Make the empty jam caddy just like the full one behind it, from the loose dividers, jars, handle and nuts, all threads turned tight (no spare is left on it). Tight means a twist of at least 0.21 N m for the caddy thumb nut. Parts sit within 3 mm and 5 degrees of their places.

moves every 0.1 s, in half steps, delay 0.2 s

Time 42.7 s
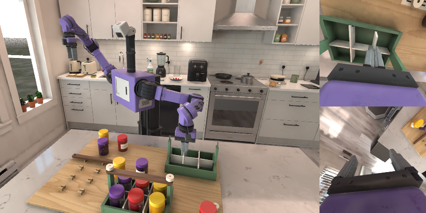C521 R357542570500600500563500423094e365525645 L531635446500600500402500522004e555595526

L500506500
L500512500
L500522500
L500528500
L500530500
L501524502
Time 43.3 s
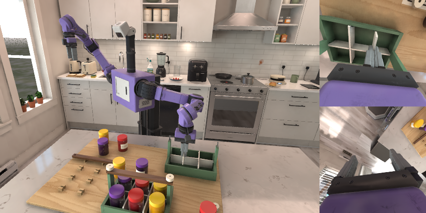C521 R357542570500600500563500423094e365525645 L531638446500600500402500522004e555596526

L501514502
hold
L498502501
hold
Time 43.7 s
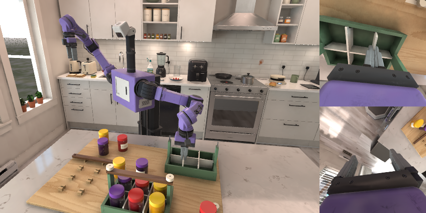C521 R357542570500600500563500423094e365525645 L531642446500600500402500522004e555598526

hold
hold
L500514500
L500530500
L500536500
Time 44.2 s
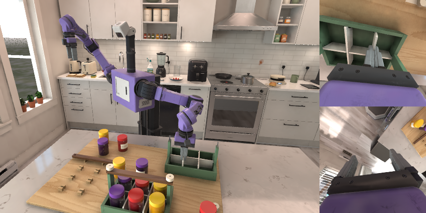C521 R357542570500600500563500423094e365525645 L531642446500600500402500522004e554598526

L500528500
L500516500
hold
hold
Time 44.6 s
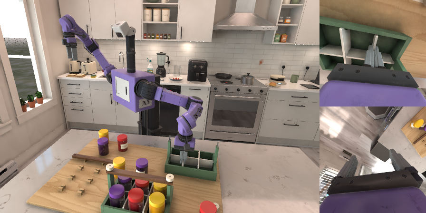C521 R357542570500600500563500423094e365525645 L531648446500600500402500522004e554600527

hold
L500500500501500502514
hold
hold
hold
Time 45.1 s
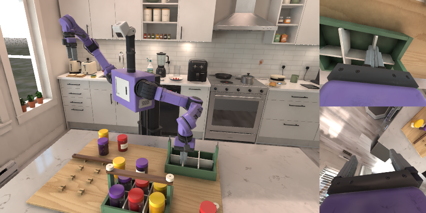C521 R357542570500600500563500423094e365525645 L531648446500600500402500522018e554601527

L501486502
L501462502
L497430499
L494402497502500499500
